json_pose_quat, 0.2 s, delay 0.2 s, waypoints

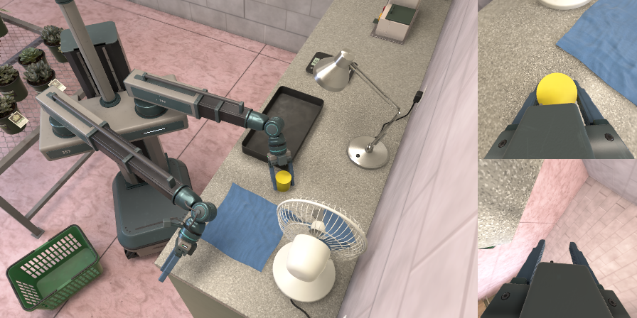R 769 96 91, 43 -72 -54, 73 -7 68, 50. L 541 592 23, 57 0 -82, 0 -100 0, 59. Camera 1191 255 1225, -56 14 -82, 28 96 -3
{"right": {"position": [0.769, 0.096, 0.091], "rotation": [0.479, 0.731, 0.486, -0.022], "gripper": 0.050}, "left": {"position": [0.541, 0.592, 0.023], "rotation": [0.001, -0.955, 0.000, -0.298], "gripper": 0.059}}

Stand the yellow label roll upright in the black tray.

{"left": {"position": [0.540, 0.592, 0.034], "rotation": [0.000, -0.941, 0.000, -0.337], "gripper": 0.049}}
